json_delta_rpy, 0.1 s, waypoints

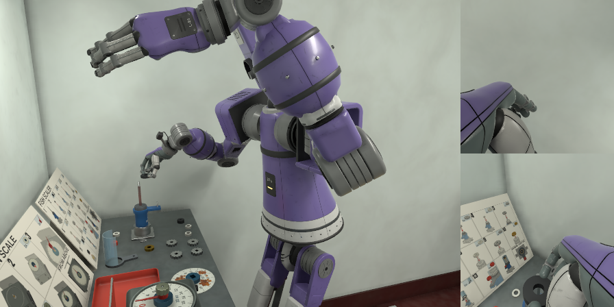R 331 -418 254, 47 13 -87, 20 -98 -4, 21, tips 16 22 106, 17 71 107, 6 45 63, -10 43 55. L 507 246 677, 32 -86 -40, -93 -36 3, 96, tips 15 12 123, 21 -106 124, 4 -106 125, -13 -107 122. Base. Camera 638 832 648, -46 -85 -24, -88 48 -1

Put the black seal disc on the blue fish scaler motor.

{"right": {"position": {"x": -10.3, "y": -41.0, "z": -7.6}, "rotation": {"roll": -0.5, "pitch": -0.1, "yaw": -0.2}, "grip": 0.06, "thumb": {"thumb_x": -0.1, "thumb_y": 5.7, "thumb_z": -1.9}, "index": {"index_x": 1.0, "index_y": -7.0, "index_z": -2.3}, "middle": {"middle_x": 0.0, "middle_y": 0.1, "middle_z": 0.0}, "ring": {"ring_x": 0.0, "ring_y": 0.0, "ring_z": -0.1}}, "left": {"position": {"x": -0.1, "y": -0.4, "z": -0.2}, "rotation": {"roll": -0.1, "pitch": 0.0, "yaw": 0.1}}, "base": {"forward": -0.8, "left": 0.2, "turn_left": 0.0}}
